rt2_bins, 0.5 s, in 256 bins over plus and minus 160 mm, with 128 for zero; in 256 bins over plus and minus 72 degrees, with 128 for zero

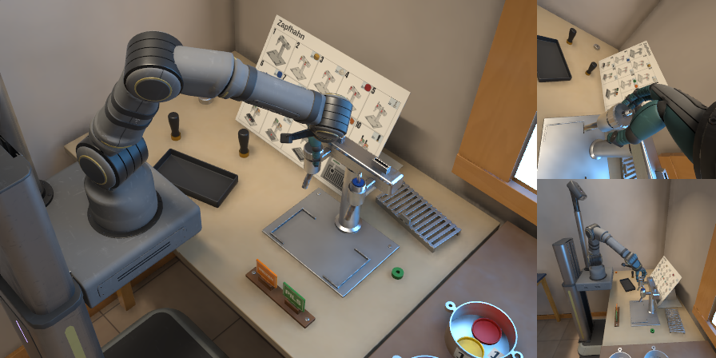R 400 -199 258, 1 0 -100, 71 71 1, 52, tips 12 7 105, 20 71 106, 6 71 105. Base. Camera -340 -810 1198, 48 48 -73, 72 -70 1

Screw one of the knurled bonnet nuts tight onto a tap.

0 116 93 128 127 128 128 91 128 128 128 128 127 128 128 128 128 128 128 128
